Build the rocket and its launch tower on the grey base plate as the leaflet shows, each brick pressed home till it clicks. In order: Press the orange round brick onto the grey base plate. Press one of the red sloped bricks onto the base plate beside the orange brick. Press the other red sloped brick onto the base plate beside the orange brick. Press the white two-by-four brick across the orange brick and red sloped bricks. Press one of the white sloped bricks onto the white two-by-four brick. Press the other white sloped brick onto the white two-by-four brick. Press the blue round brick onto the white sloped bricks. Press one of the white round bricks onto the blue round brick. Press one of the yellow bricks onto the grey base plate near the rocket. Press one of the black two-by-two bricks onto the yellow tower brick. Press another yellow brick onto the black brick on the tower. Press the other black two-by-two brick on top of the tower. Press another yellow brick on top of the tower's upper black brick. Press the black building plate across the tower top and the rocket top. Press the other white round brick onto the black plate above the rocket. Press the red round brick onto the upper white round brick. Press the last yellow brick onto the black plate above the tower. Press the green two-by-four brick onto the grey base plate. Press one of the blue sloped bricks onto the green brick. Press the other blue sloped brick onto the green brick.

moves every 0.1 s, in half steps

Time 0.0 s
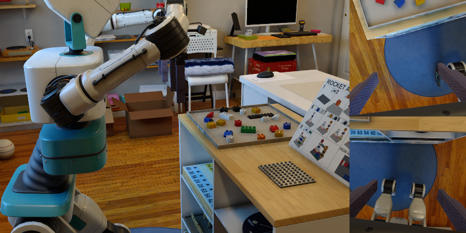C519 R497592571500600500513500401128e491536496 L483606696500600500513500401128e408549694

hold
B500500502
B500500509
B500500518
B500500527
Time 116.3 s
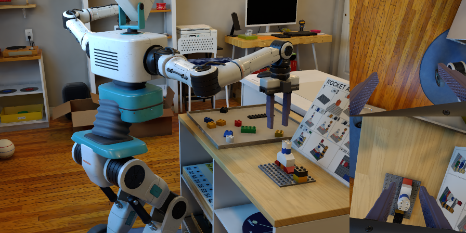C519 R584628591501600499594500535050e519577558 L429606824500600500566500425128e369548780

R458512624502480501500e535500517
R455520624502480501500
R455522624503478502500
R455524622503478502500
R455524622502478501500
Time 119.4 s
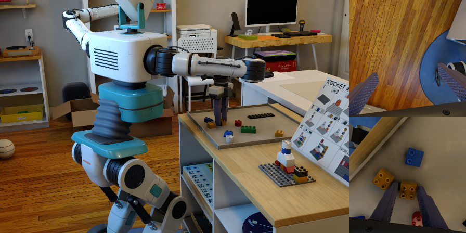C519 R546659692500600500564500577042e566583621 L429606824500600500566500425128e369549780

R500500500500500500460
R500500500500500500460
R500500500500500500469
hold
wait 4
R500482500e501488498
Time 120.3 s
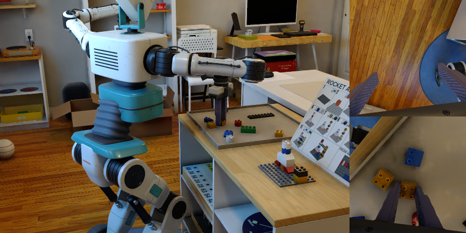C519 R546659692500600500564500577031e566583621 L429606824500600500566500425128e369549780

R501464498e501478498
R504446491e501474483
R508438476e497470470
R519444442500504500500
R529458409500508500500
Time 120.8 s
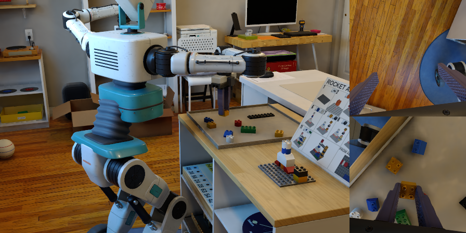C519 R550644683500600501565499576031e565576613 L429606825500600500566500425128e369549780

R538474388500512500500
R542488376499514502500
R540490372499516502500
R537488372497518500500
R537482372497520500500
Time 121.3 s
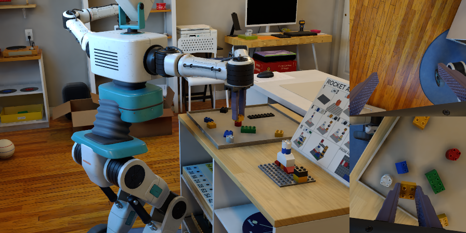C519 R559640653500600501575499566031e548576578 L429606824500600500566500425128e369549780

R537478372497520500500
R536476374498522499500
R533472374498522499500e413506443
R533470374498522499500e419510458
R534472373497522500500e432508468
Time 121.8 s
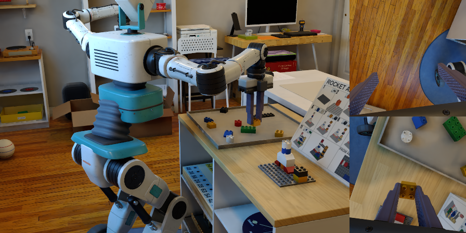C519 R570632615500600501588499548031e523577560 L429606824500600500566500425128e369549780

R537474372497520500500e444506477
R540478375497520500500e458494483
R545486376498520499500e473482489
R550490375498518499500e488484496 Le500502500
R555496376498516499500e506492502
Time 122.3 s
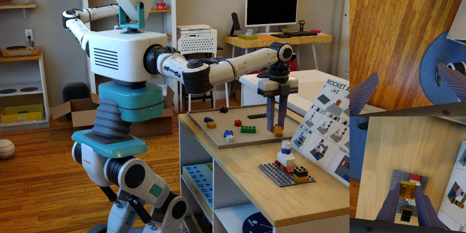C519 R582628581499600502595500532031e512575555 L429606824500600500566500425128e369548780

R557504380497514500500e518496506
R555522389496510499500e528498509
R551542403497506498500
R539562429497504498500
R524572455
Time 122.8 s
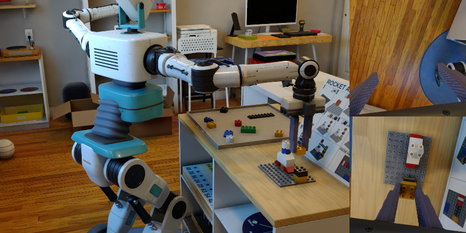C519 R593638555499600501597501525031e519574558 L429606824500600500566500425128e369549780

R514564478
R508546493
R503524500
hold
hold
hold
